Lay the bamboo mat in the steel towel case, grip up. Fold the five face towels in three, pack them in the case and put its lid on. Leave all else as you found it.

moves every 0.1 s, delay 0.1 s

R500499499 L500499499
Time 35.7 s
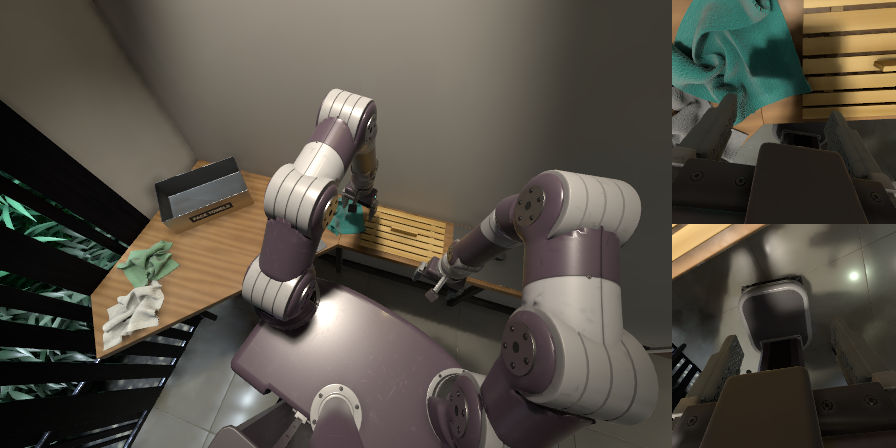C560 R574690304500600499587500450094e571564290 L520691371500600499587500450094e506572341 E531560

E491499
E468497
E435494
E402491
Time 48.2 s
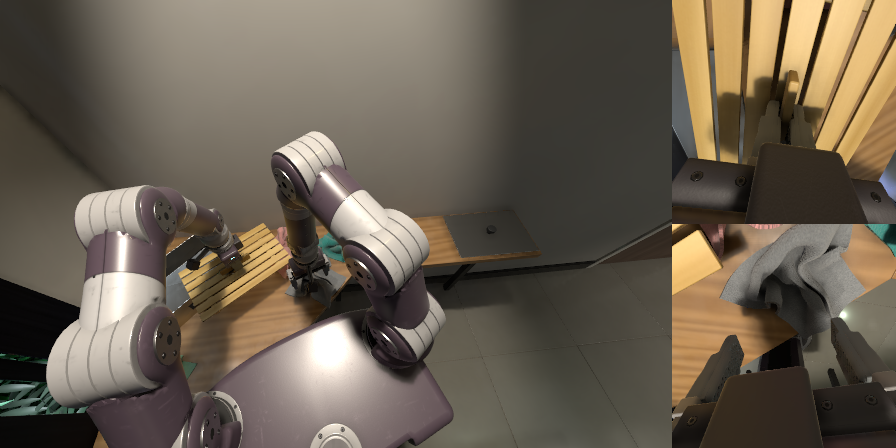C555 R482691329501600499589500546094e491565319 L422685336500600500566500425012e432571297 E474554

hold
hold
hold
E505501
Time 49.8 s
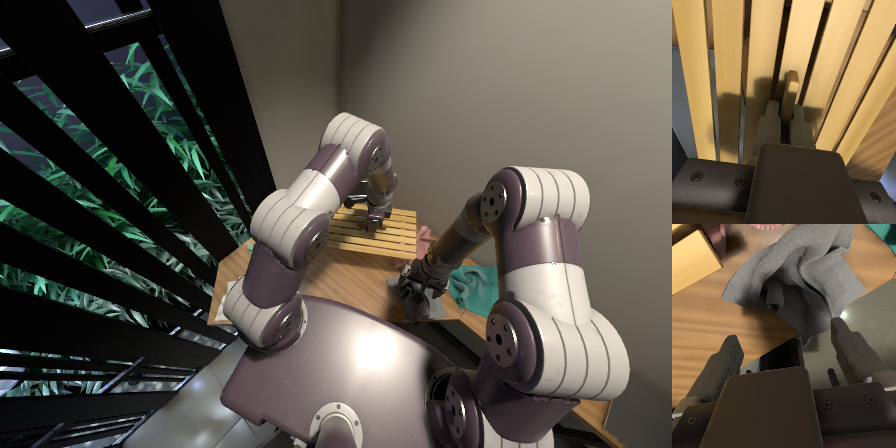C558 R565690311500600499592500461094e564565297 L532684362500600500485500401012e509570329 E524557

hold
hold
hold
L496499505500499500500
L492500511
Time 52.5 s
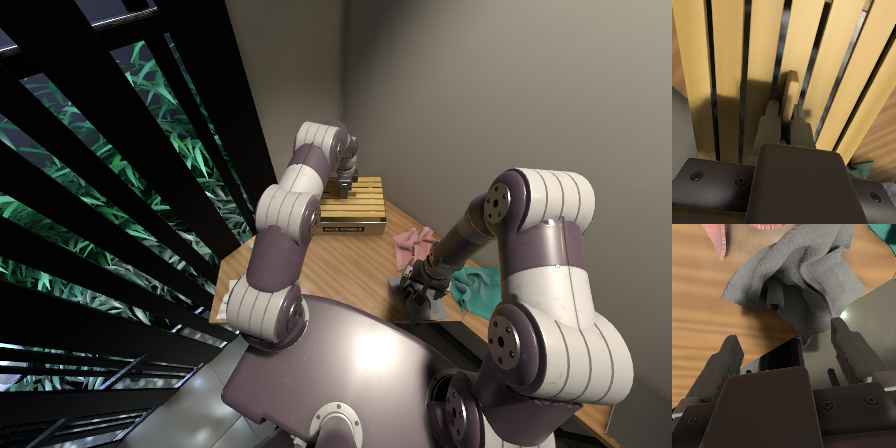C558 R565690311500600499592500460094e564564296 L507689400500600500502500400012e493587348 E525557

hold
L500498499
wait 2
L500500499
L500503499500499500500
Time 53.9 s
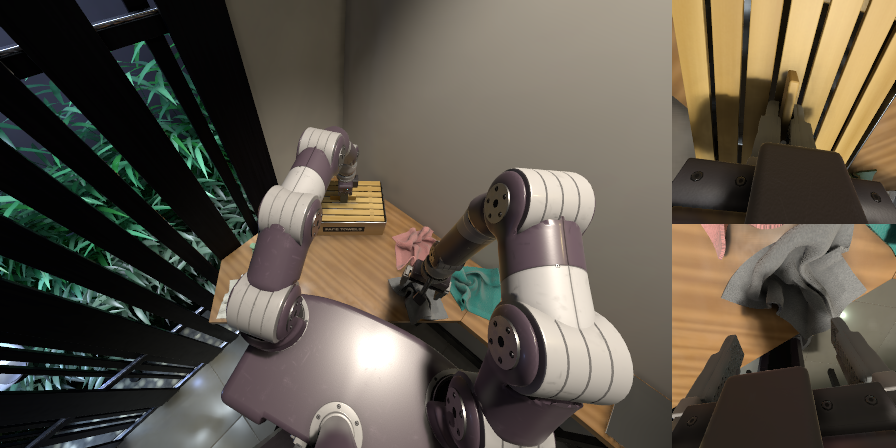C558 R565690311500600499592500460094e564565297 L508695400498600501503501400012e494591350 E525557

L500500499
hold
hold
L500498498
L501497497499499499500
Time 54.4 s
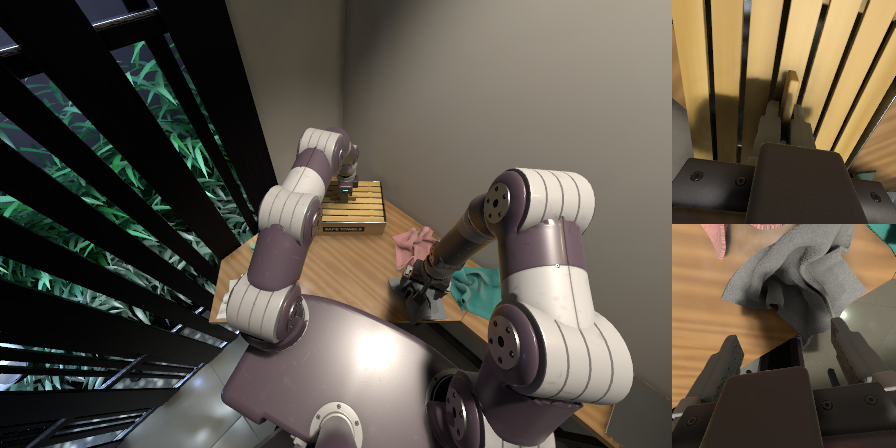C558 R565690311500600499592500460094e564565297 L508695400499600501503501400012e494591350 E525557

hold
L500497497
L500499498
L500502498
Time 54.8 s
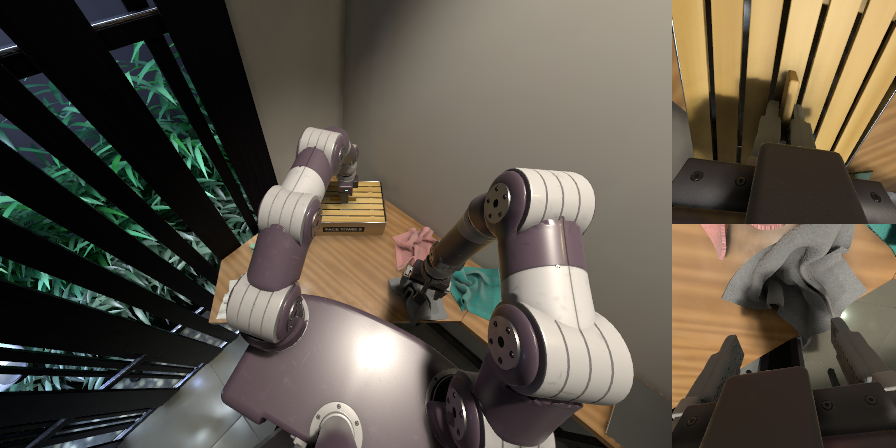C558 R565690311500600499592500460094e564564296 L508695399500600500504500400012e494590349 E525557

L500506498
L500507499
L500504499
hold
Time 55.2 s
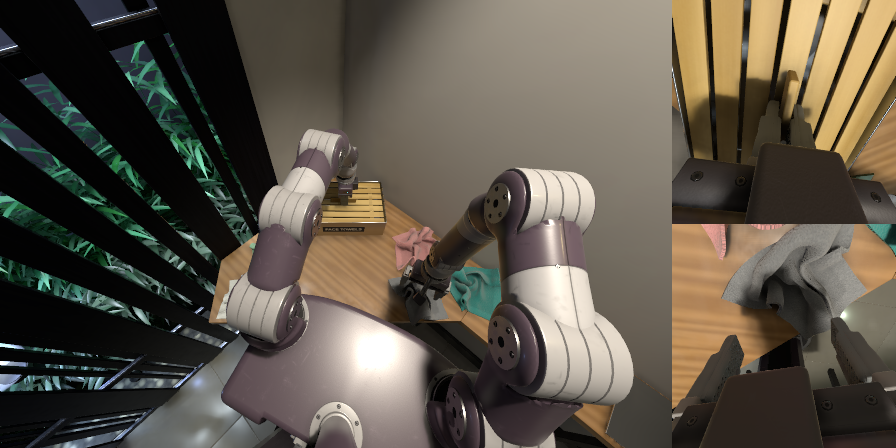C558 R565690311500600499592500460094e564564296 L508697399500600500504500400012e494592350 E525557

hold
L500501499
L500505499
L500509499
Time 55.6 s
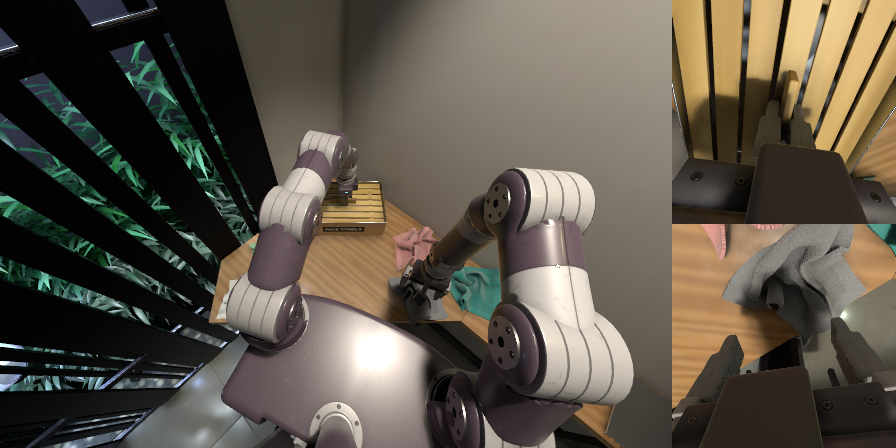C558 R565690311500600499592500460094e564564297 L508698399500600500504500400012e494593350 E525557

L500511499
L500512499
L500512499
L500512499
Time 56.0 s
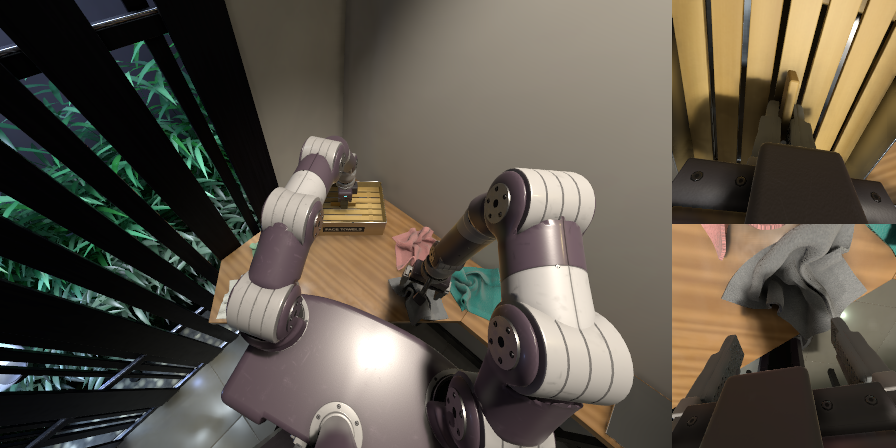C558 R565690311500600499592500460094e564564296 L508704399500600500504500400012e494597350 E525557

L500513499
L500513498
L500512499
L500512499
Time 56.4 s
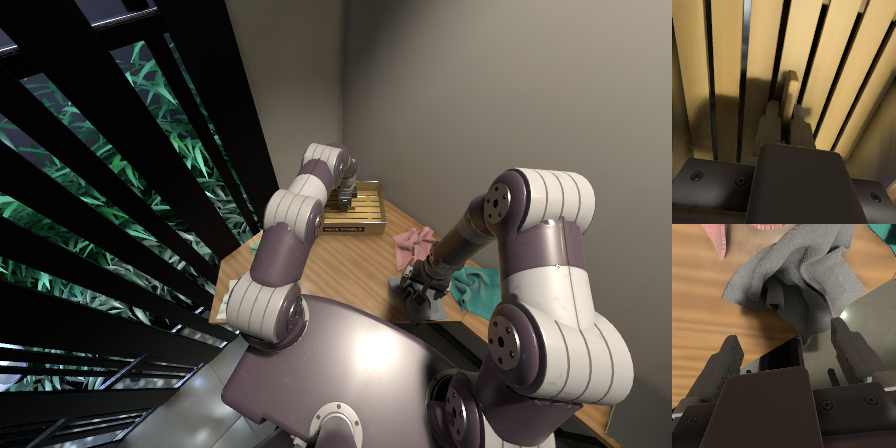C558 R565690311500600499592500460094e564564296 L508710399500600500504500400012e494602351 E525557

L500512499
L501510499
L501506499
L500502499
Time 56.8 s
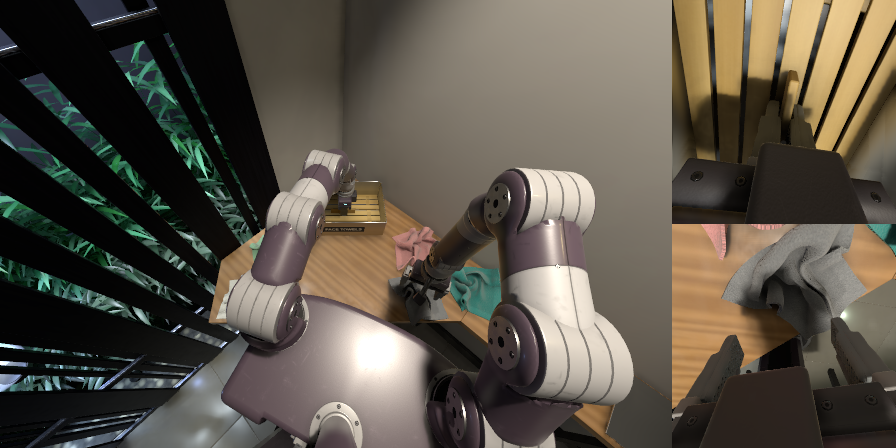C558 R565690311500600499592500460094e564564296 L508715399500600500504500400012e494607352 E525557

hold
hold
L500500499500500500510
L500500499500500500506
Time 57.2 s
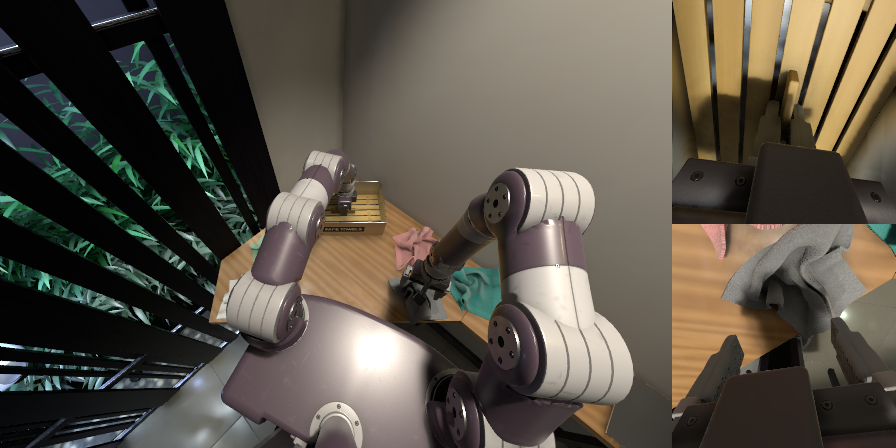C558 R565690311500600499592500460094e564565297 L508715399500600500504500400012e494608352 E525557

hold
hold
L500500499500500500519
hold
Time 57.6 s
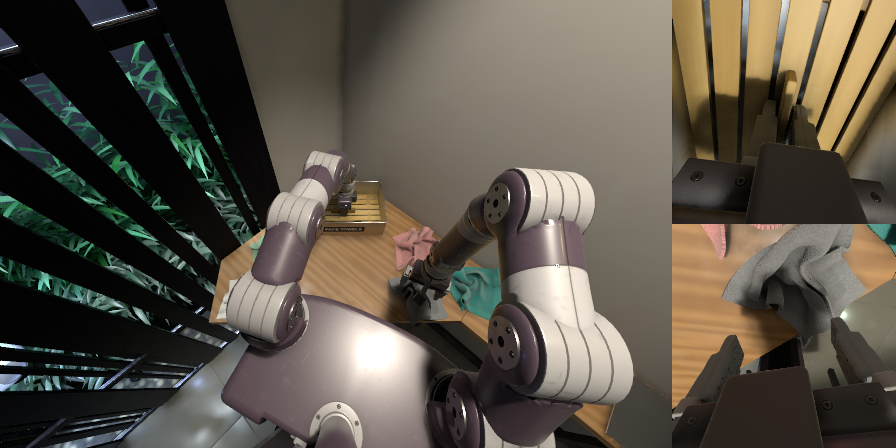C558 R565690311500600499592500460094e564565297 L508715399500600500504500400018e494608352 E525557

hold
hold
L499499498500500500508
L499495498
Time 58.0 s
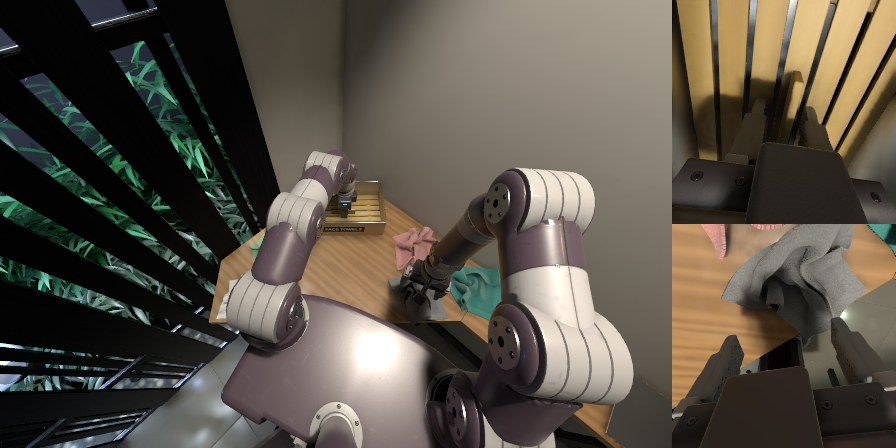C558 R565690311500600499592500460094e564565297 L508715399500600500504500400044e494608352 E525557

L500489498500500500505
L501481499
L501475498
L501468494
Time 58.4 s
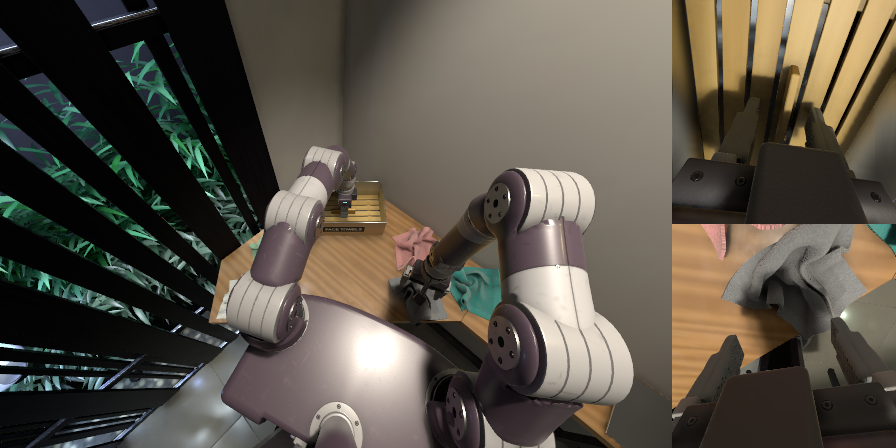C558 R565690311500600499592500460094e564565296 L508710399500600500504500400050e494605352 E525557

L503464488
L505458482
L506457479
L504471484
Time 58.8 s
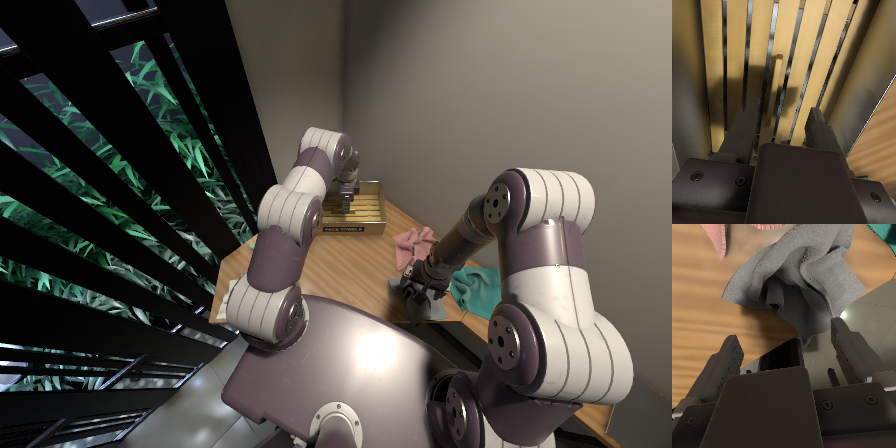C558 R565690311500600499592500460094e564565296 L510695394500600500504500400050e495590348 E525557

L501488493
hold
hold
hold
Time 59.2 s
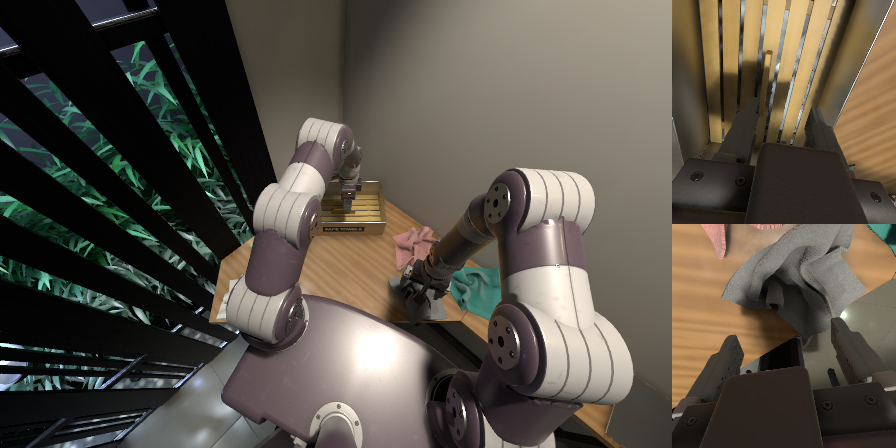C558 R565690311500600499592500460094e564565297 L510690392500600500504500400050e495583345 E525557

hold
R500502495500498500497 L502499492501503500500
R499505491500495500500 L504499485501507500500
R499508487500492500500 L507499476500512500500
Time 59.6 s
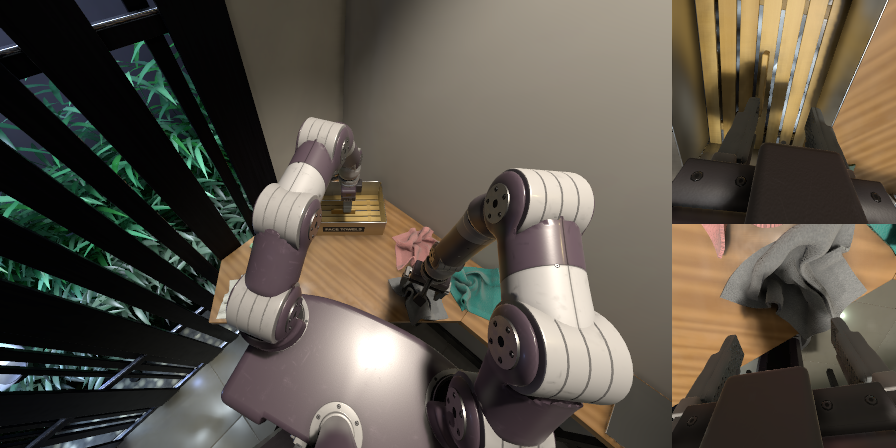C558 R565691310500600499593500462091e564565297 L511690390500600500501500400050e495582345 E525557

R499509484501490500487e501508498 L509499470500516500503e504494495
R499511483501489500500 L511500467500518500500e510488489
R499510483501489500494 L512500466500518500500e511488488
R499510485500489500500 L513500467500518500500e512490488
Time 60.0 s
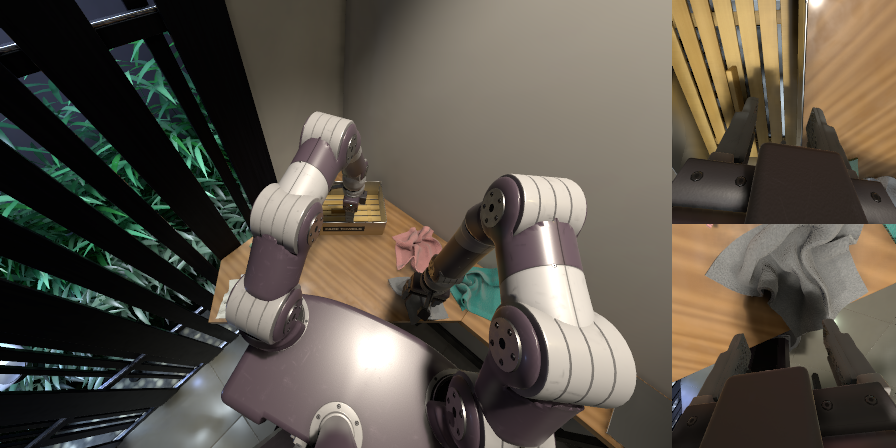C558 R565695304500600499597500476072e564568297 L515690378500600501478501402053e498577340 E525557

R499510486500489500494 L514502466499518500500e512493487
R499509488500490500500 L515501466500518500500e514494486
R499509489500490500494e501505503 L516502466500517500500e514495485
R500508491500489500500e501509506 L517502466500517500500
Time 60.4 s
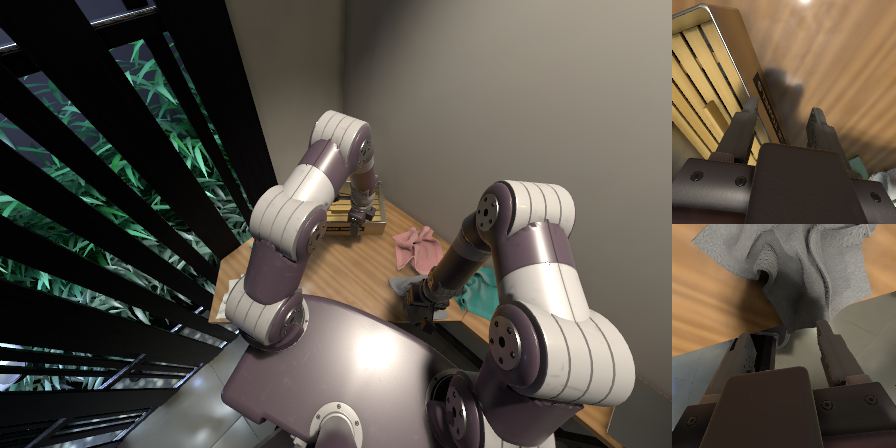C558 R565699299500600499600500491060e565571298 L521691365500600501454501411053e504572335 E525557

R500508492500489500495 L518502466499518500503
R500508495501490500500 L519502466499518500500
R499508497501492500500 L520504466500518500500
R499506499 L521506466500518500500
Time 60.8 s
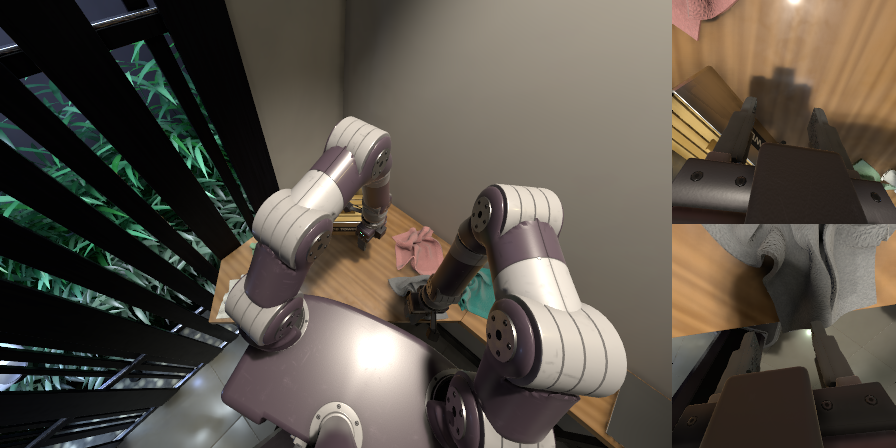C558 R565703296500600500600501507055e565576300 L529692351500600500433500426056e511571328 E525557

R500506498500498500500 L523510465499517500500
R500506498 L525513465499517500500
R500506499 L526517465500518499500
R499506500 L527519465500518499500
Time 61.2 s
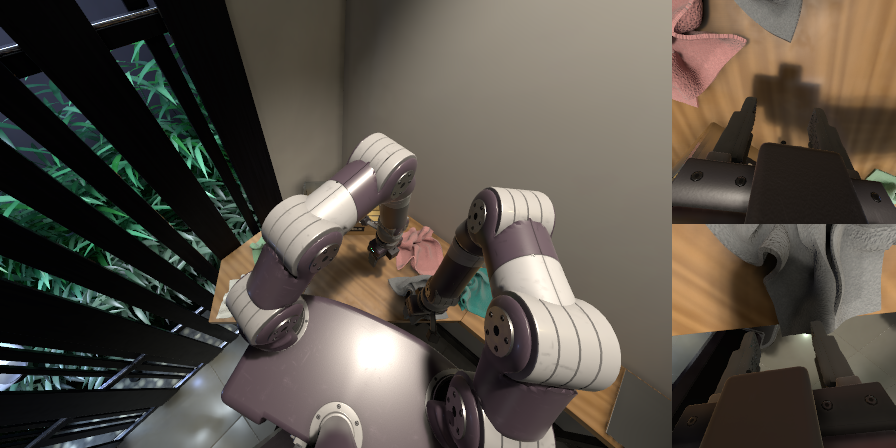C558 R565706296499600500600501510055e566579301 L539697337499600500416500446056e520573321 E525557

R499505500 L528521466499517499500
R499503499 L524517471499514500500
R500502499 L518513479500510499500
L509506489500505499500
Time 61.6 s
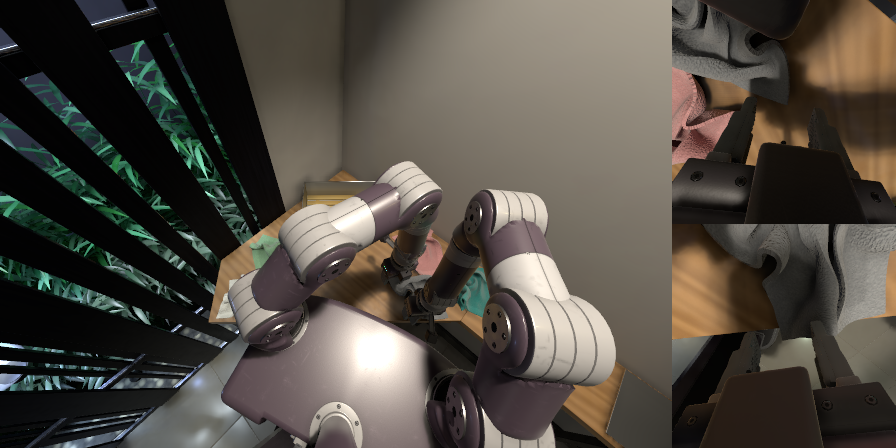C558 R565708296499600500600501510055e565581303 L550705325499600500406499466056e530581313 E525557

L502502496
hold
hold
hold
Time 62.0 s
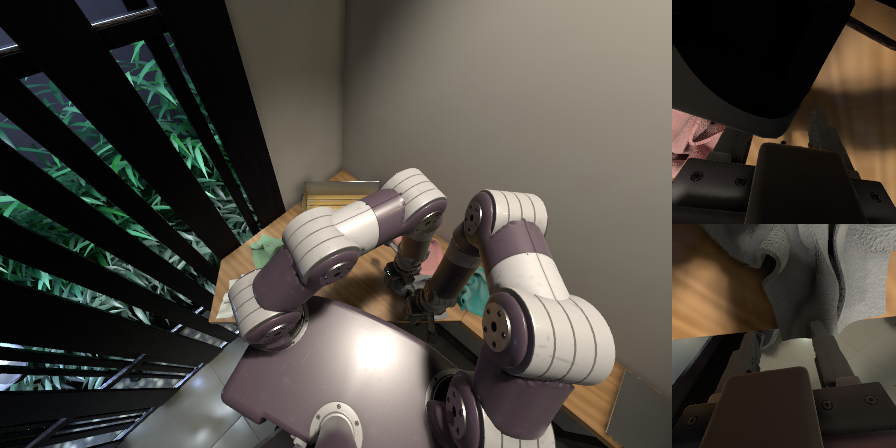C558 R565708296499600500600501510055e566581303 L552706323500600500405500469056e532582311 E525557

hold
R499499499
L499499501
R498499499
hold
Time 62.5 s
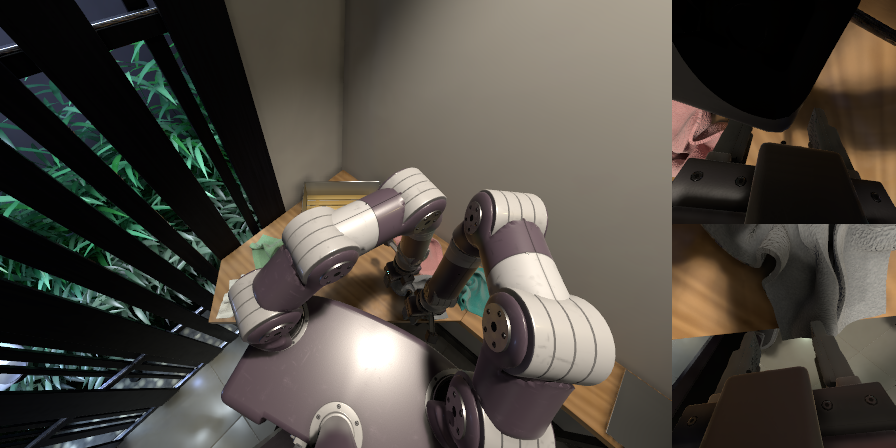C558 R565708296499600500600501509055e566581303 L551706324500600500405500469056e532582312 E525557

hold
hold
R500502499 L499503499
R500505499500500499497 L499507499500500500497
R499508499 L499511499
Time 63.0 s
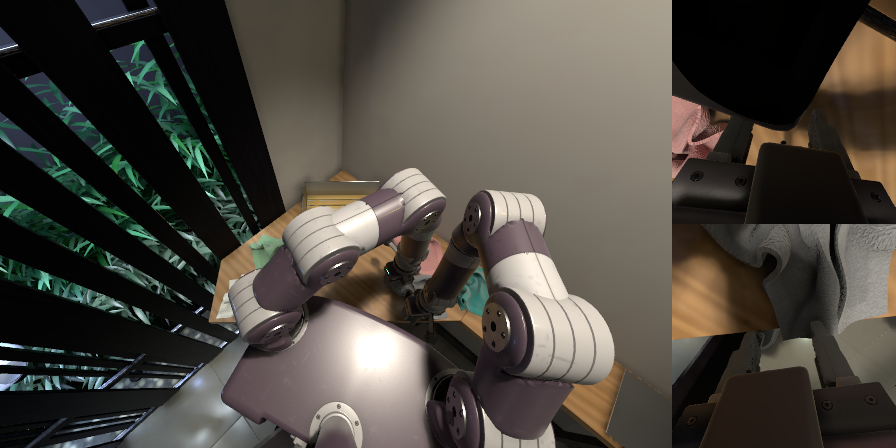C558 R565709296500600500600500509053e565582303 L551707324500600500405500468056e532583312 E525557

R499510499500500500497 L500514499500500500497
R499512499 L499515499
R499512499 L499515499
R499512498 L499516499
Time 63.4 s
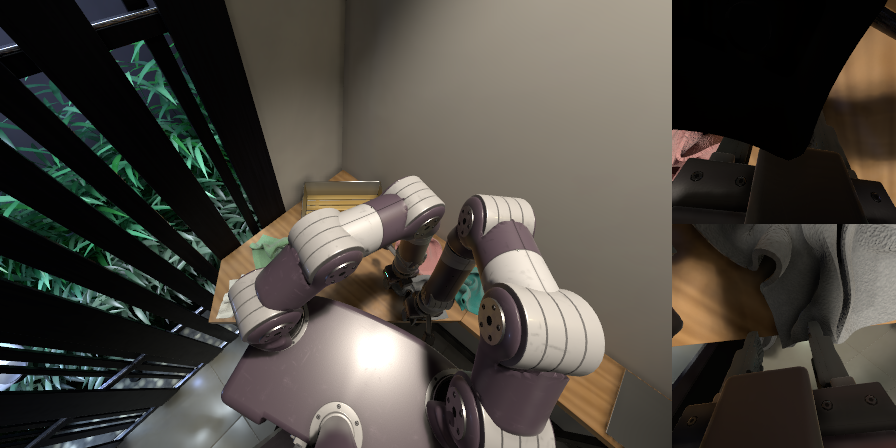C558 R564714296500600500600500509049e565586304 L551713323500600500405500469052e534588313 E525557

R499511499500500500497 L500515499
R500509499 L499512499500500499497
R499507499 L499509499
R499508499 L498508499
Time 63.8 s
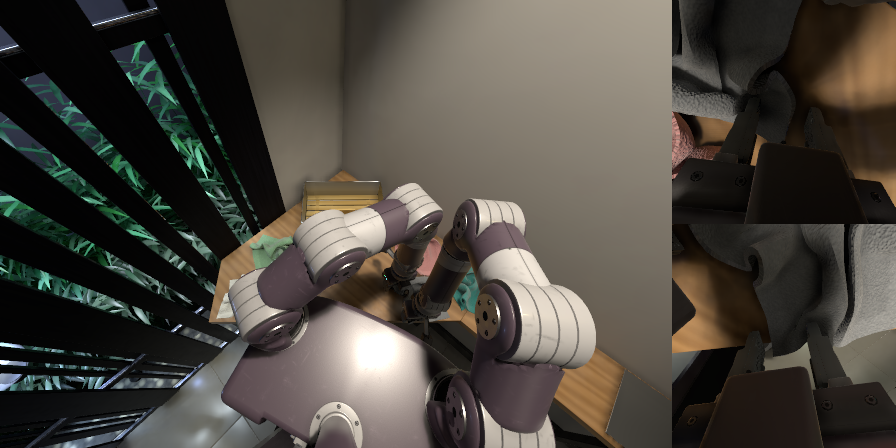C558 R565717296501600500600499509046e566591306 L552718324501600500405501468049e535593314 E525557

L498507499500500502500
hold
hold
R499504499 L498504499
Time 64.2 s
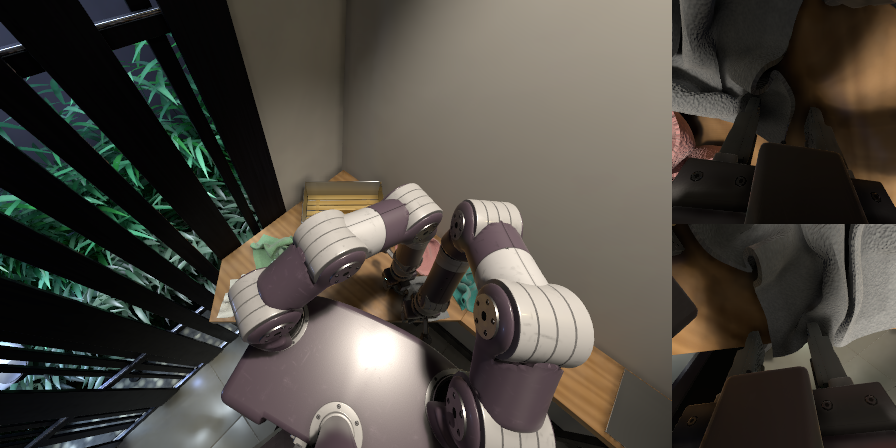C558 R565717296502600501600498509047e565591307 L553718324502600501405502468048e536594314 E525557

R499501499499500503493 L498502499499500503494
R500501499 L498502499
hold
hold
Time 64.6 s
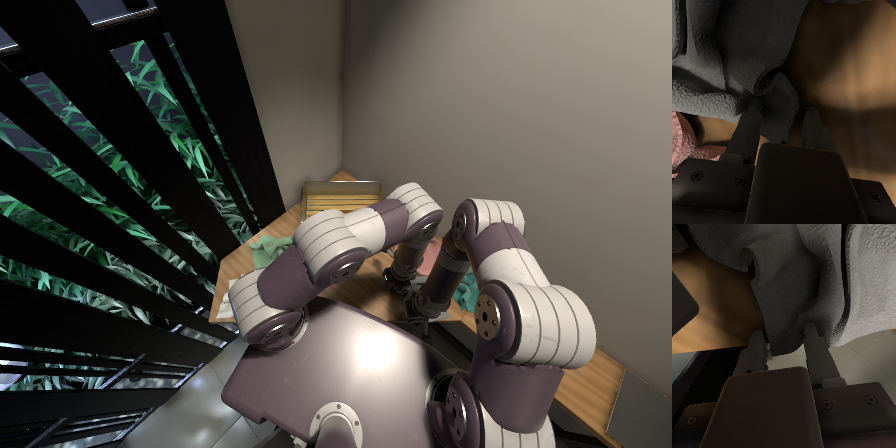C558 R565717296501600500600499509039e565590306 L552718324501600500405501468043e535593314 E525557

R499502499500500501490 L496502498500500502493
R499502499500500501490
R498502499500500501494 L497503499500501501492
hold
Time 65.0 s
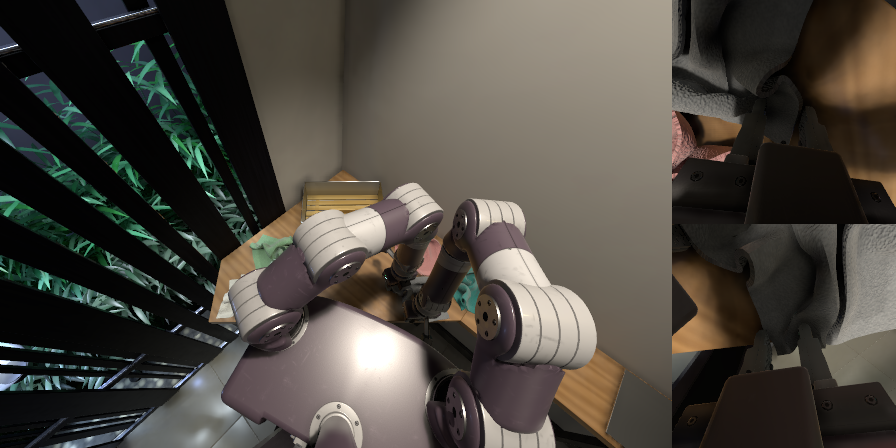C558 R565717296501600500600499509030e565590306 L552718324501600501405501468029e535593314 E525557

hold
R499502499 L496503498499500502500
R499502499499500501492 L496502498499500502490
L496503499500500502490
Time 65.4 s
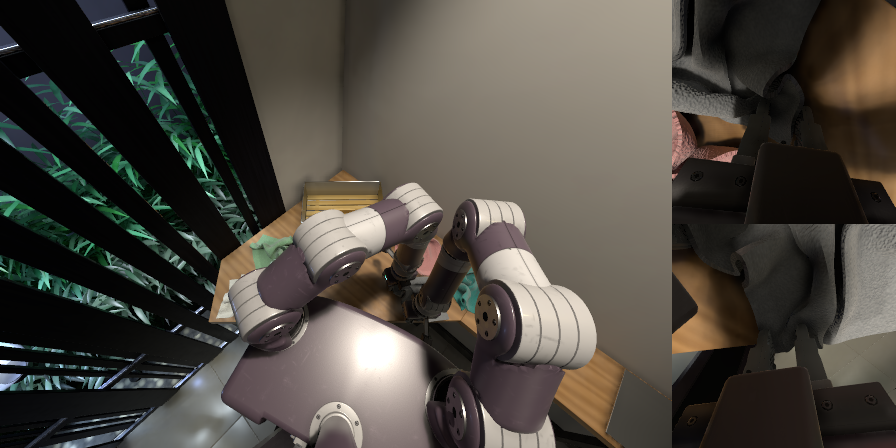C558 R565717296501600501600499509018e565590306 L552718324501600500405501469020e535593314 E525557

R499502499500500501493 L496503499500500501490
L497503498500500501490
R498502499 L497503499500500501503
L497502499
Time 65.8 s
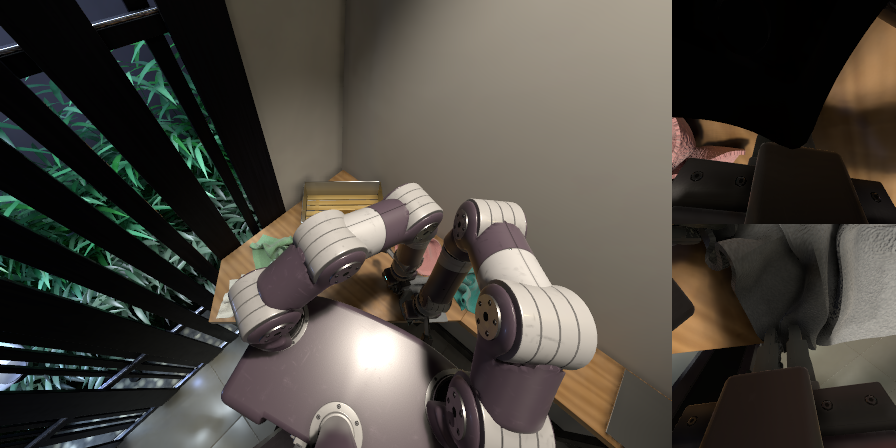C558 R565717296501600501600499509011e565590306 L552718324501600501405501469011e535593314 E525557

R499502499499500501496 L498502499500500501493
R499502499 L498502499500500501493
L498502499
L498502499500500501503
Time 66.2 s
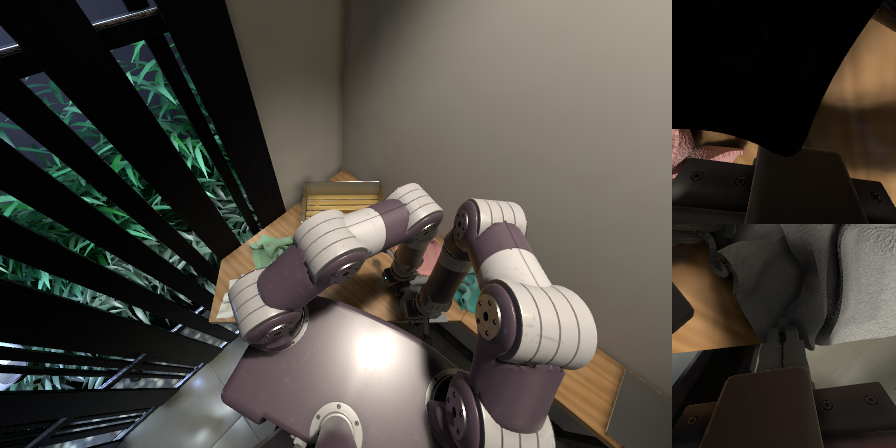C558 R565717296500600500600500509006e565590306 L552718324500600500405501469006e535593314 E525557

hold
L499502499500500500495
hold
hold
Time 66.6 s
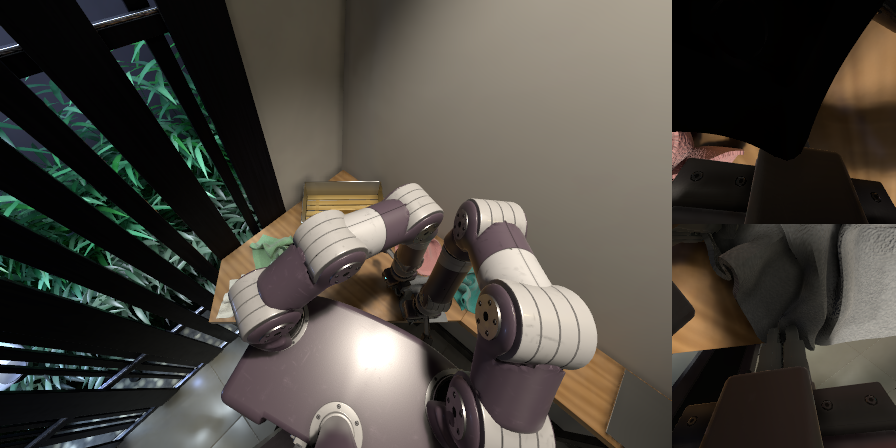C558 R565717296500600500600500509006e566590306 L552718324500600500405500468003e535593314 E525557

hold
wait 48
R499498499500498500500 L498497501
R499492499500497500500 L497491504500499500500
R499485500500495501500 L496483507500497500500
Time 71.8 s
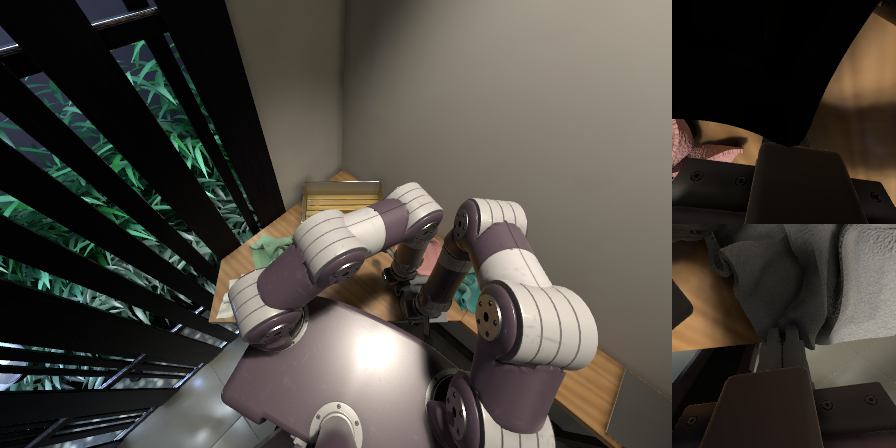C558 R565716296501600500599499510006e565590305 L551717324500600500405500468003e535593314 E525557

R499478501500494501500 L495476508500497500500
R500474503500493500500 L494473509500496500500
R500472504500491499500 L493471509500495501500
R501471505500488500500 L491470510500492501500
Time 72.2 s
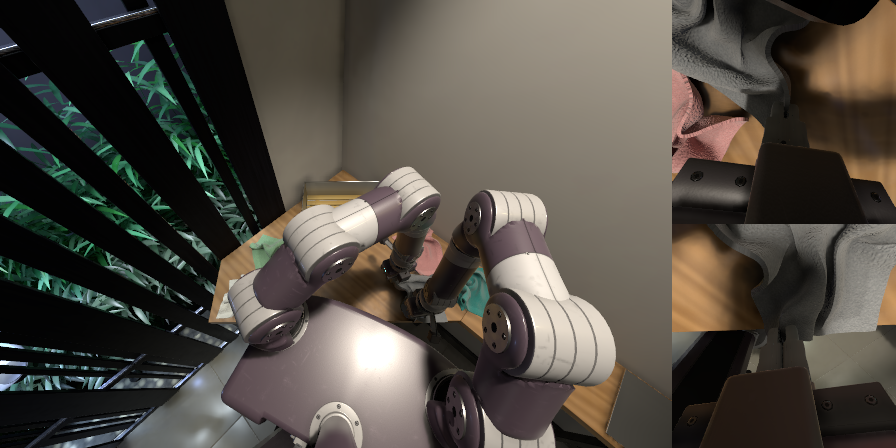C558 R565707296500600500598500519006e565581302 L549707327501600500407501463003e531585315 E525557

R501469507500485500500 L491469511500489500500
R502468509499484500500 L489468512500488500500
R502466511499483499500e499469487 L488466512500488500500e489485501
R504465513500483499500 L487465511499488501500
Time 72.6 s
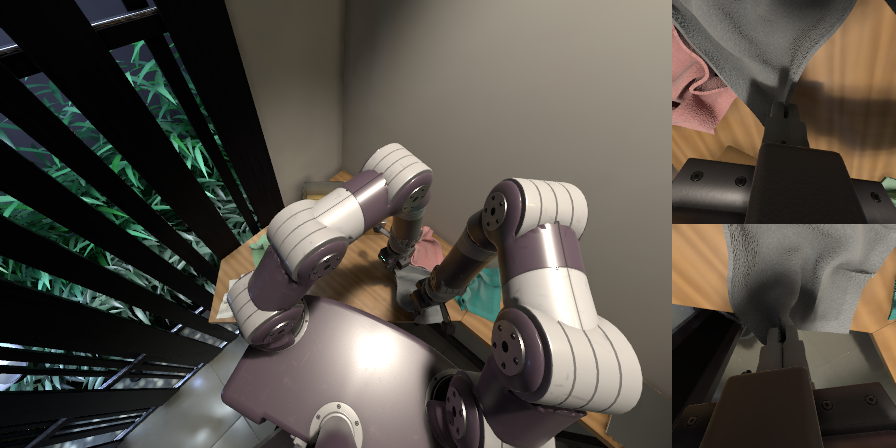C558 R565694300500600500592500540006e565569296 L545694332500600500413501450003e524574316 E525557

R504465515500483500500 L487465511500488500500
R504465515500483500500 L487465512500488500500
R503464515500483500500 L488465512500488501500
R504465515500484499500 L488465511500488501500
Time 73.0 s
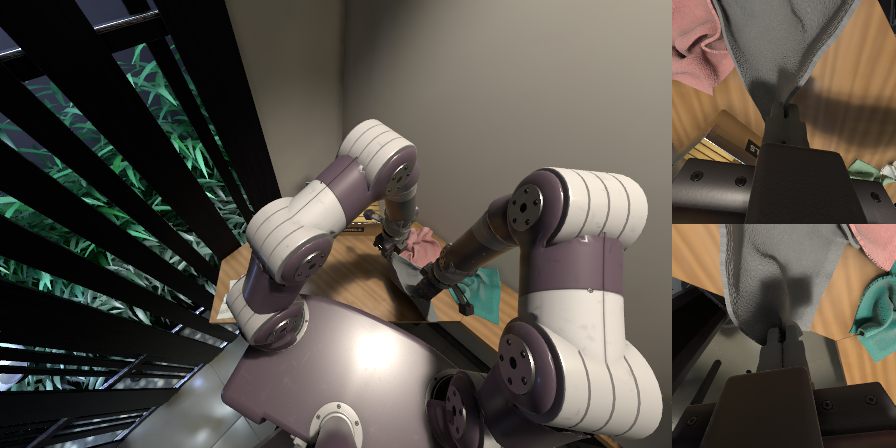C558 R567680306500600500579500561006e565557289 L540681337501600500423501436003e516563315 E525557

R504466516499485499500 L489466511500488500500
R504466517499487500500 L490466512500489500500
R504466518500489500500 L491467512500489501500
R504467519500489500500 L491467511500489501500
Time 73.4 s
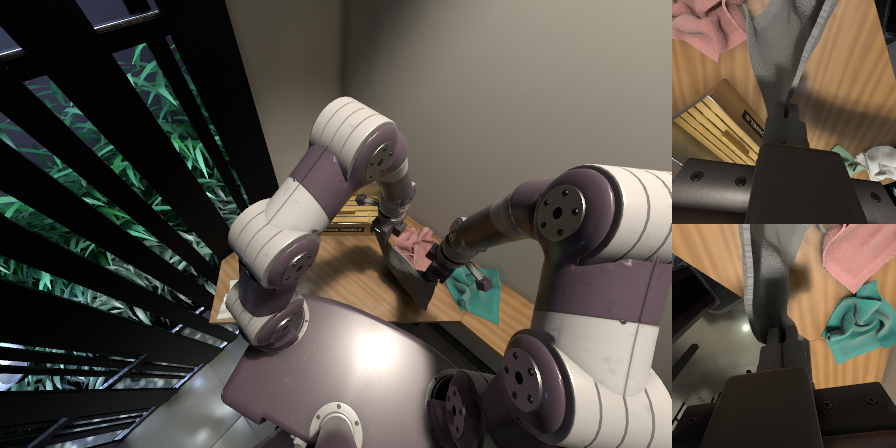C558 R569666313500600500565500576006e565548281 L536667342501600500435501424003e508554312 E525557

R505467520500490500500 L491467511500490500500
R505467521500490500500 L491467511500490500500
R505467522500490500500 L492467511500490500500
R505468522500490500500 L492468510500490501500
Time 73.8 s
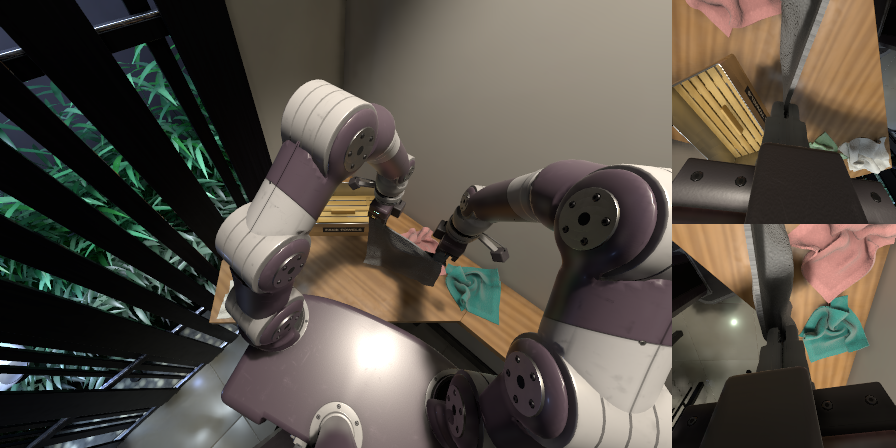C558 R571652322500600500553500585006e564544276 L532653347500600500447500415003e500548309 E525557

R505469522500490500500 L492469510500490501500
R504475519500492499500 L494474508500491500500
R503482514500494499500 L495481506500494500500
R501490507 L497490503
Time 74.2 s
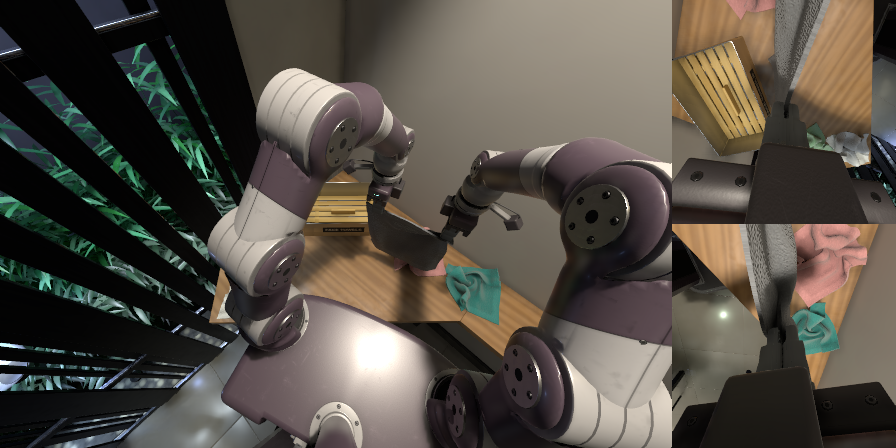C558 R573641331500600500541500591006e564542276 L530641351500600500459500409003e495543306 E525557

hold
hold
L499499498500499500500
L499499499
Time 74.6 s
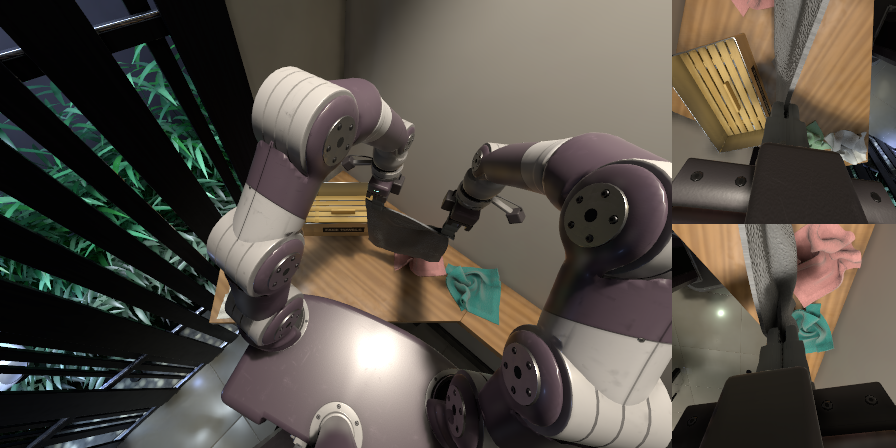C558 R573639332500600500540500592006e564542276 L529640352500600500460500408003e494543306 E525557

hold
R500499499
hold
hold
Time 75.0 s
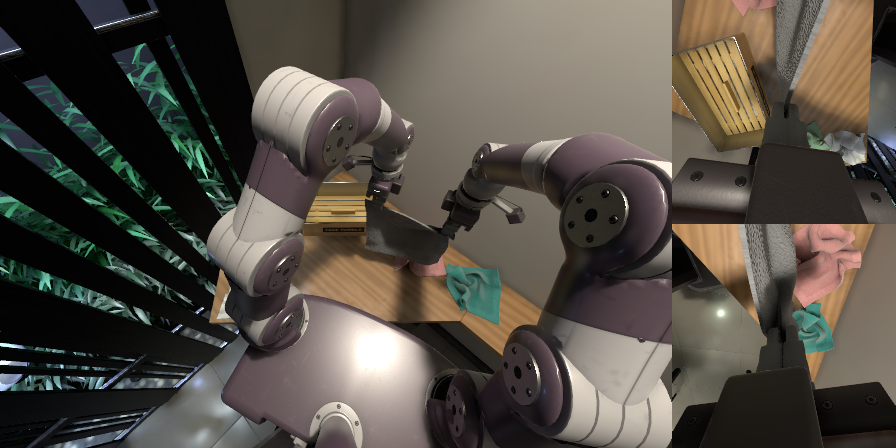C558 R573639333500600500540500592006e564542276 L529640352500600500461500408003e494543306 E525557

hold
hold
hold
hold
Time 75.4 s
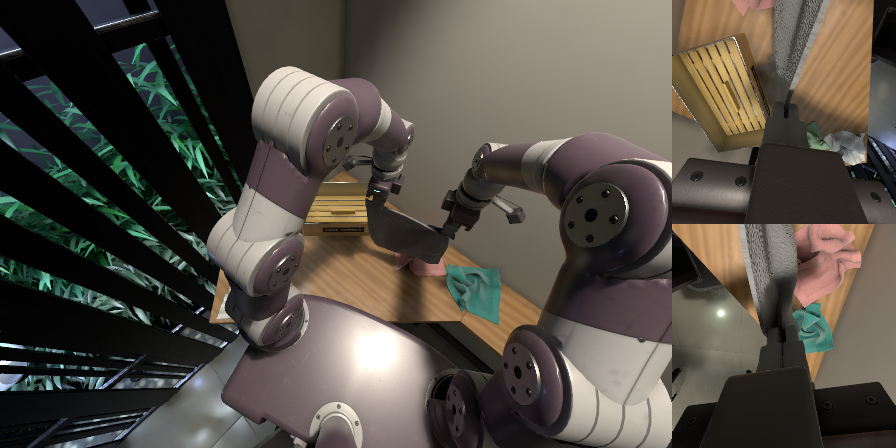C558 R573639333500600500540500592006e564542276 L529640352500600500461500408003e494543306 E525557

hold
hold
hold
hold
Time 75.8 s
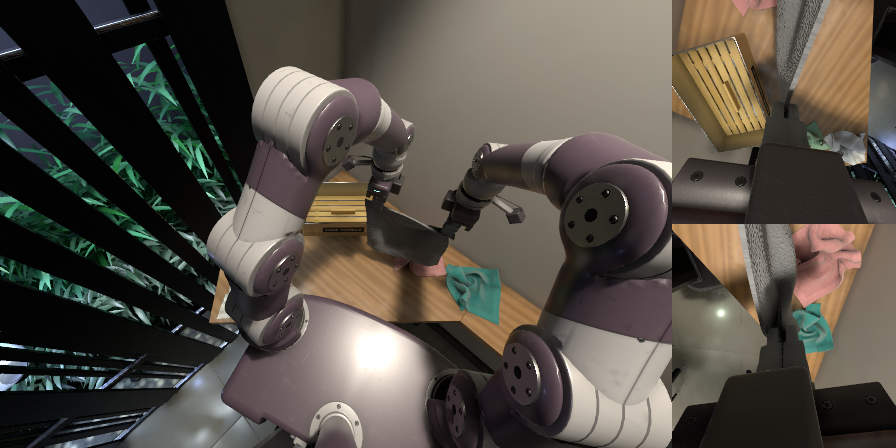C558 R573639333500600500540500592006e564542276 L529640352500600500461500408003e494543306 E525557

hold
hold
hold
hold
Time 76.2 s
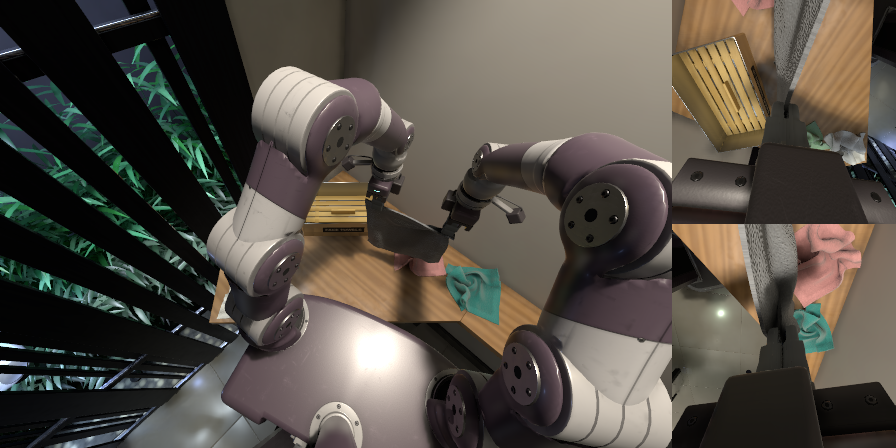C558 R573639333500600500540500592006e564542276 L529640352500600500461500408003e494543306 E525557

hold
hold
hold
hold
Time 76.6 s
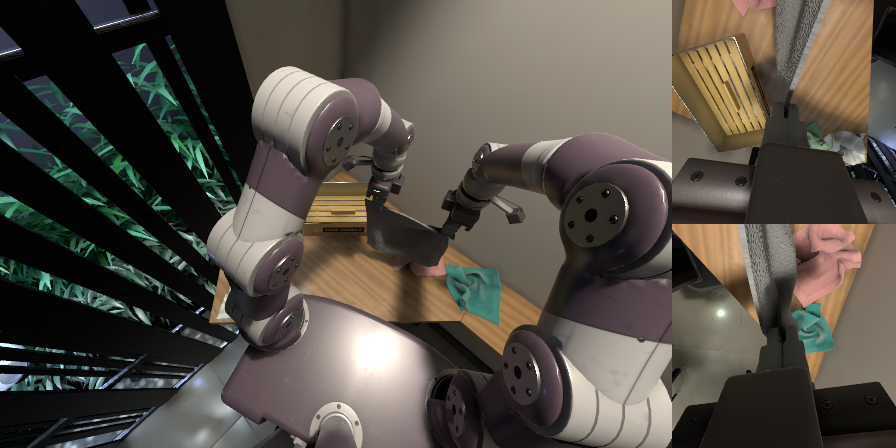C558 R573639333500600500540500592006e564542276 L529640352500600500461500408003e494543306 E525557

hold
hold
hold
hold
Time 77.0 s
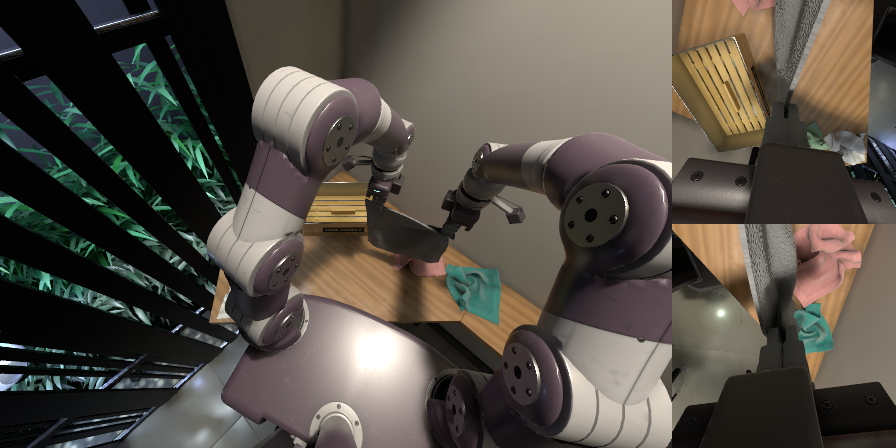C558 R573639333500600500540500592006e564542276 L529640352500600500461500408003e494543306 E525557

hold
hold
hold
hold
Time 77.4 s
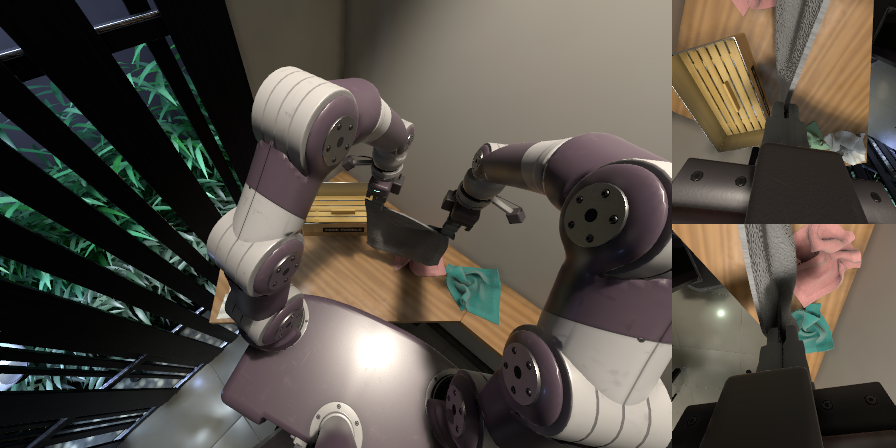C558 R573639333500600500540500592006e564542276 L529640352500600500461500408003e494543306 E525557

hold
hold
hold
hold
